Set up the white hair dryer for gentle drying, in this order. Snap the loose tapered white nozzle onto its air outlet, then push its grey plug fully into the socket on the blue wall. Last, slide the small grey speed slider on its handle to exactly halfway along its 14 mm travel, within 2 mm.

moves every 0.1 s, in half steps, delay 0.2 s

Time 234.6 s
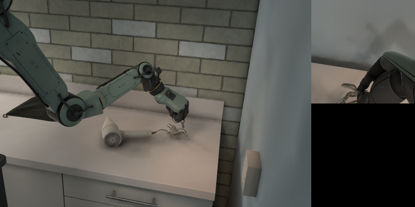C521 R529633550520592534586500448000t518548645i525560647m508554576r486552568e430597482

R518508436499546498500t505519493
R518508436498546501500i502482491
R518508436498544501500t505520492i502481491
R518506436498544501500
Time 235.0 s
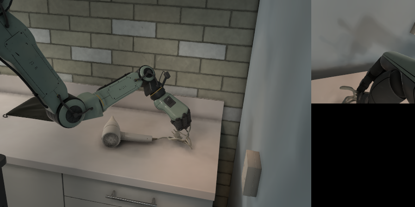C521 R533635535533590527563500422000t517547646i525560647m508554576r486552568e431597481

R518508436498546501500
R519506438498546501500t506521492
R519508438498546501500
R520506437498544501500
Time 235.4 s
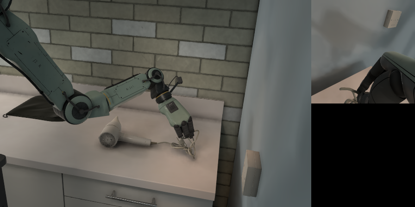C521 R537637520540591514532501405000t516547646i523559647m508554576r486552568e437594482

R518506440498542501500i504480491
R511502463500526500500
Rt506522492
Ri504480490
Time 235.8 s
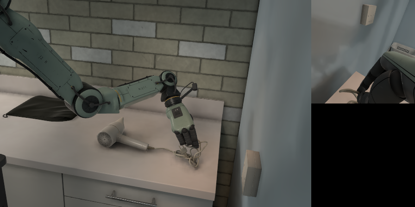C521 R541639506542591500499500400000t516547646i523559648m508554576r486552568e446588484

R498498501498500501500t506523491
Rt506523491i504479490
hold
hold
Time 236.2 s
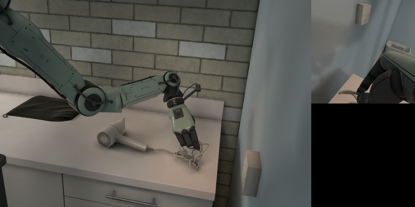C521 R542639504542591498495500400000t516547647i523559648m508554576r486552568e447588484

Rt506524491
R498502501
R499514503500496500500
R502528503500492500500t506524490i504478489
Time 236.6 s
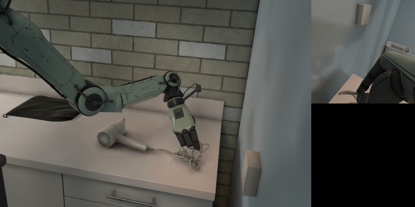C521 R542639504542591498495500400000t516547647i523559648m508554576r486552568e447587484

R502534503500490500500
R500532504502490499500
R500532504502492499500
R500534504500492500500
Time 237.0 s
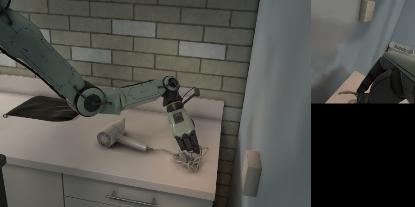C521 R542644505542591500500500400000t516547647i523559648m508554576r486552568e446588484

R500534504500490500500
R500530504500492500500
R499518503500496500500
hold
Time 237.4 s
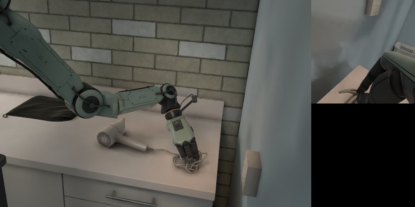C521 R542651506542591503507500400000t516547647i523559648m508554576r486552568e445589483

hold
hold
hold
hold
